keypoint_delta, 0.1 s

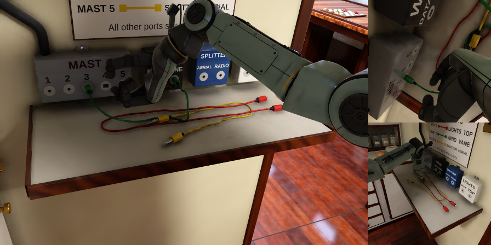R -153 313 664, -98 20 -10, 17 96 21, 12, tips 22 35 129, 23 78 130, 8 52 90, -14 48 80. Camera 415, 3 52 85, 100 -6 0

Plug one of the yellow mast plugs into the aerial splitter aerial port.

R511496505507515478505504482t500500500i500500500m500500500r500500500
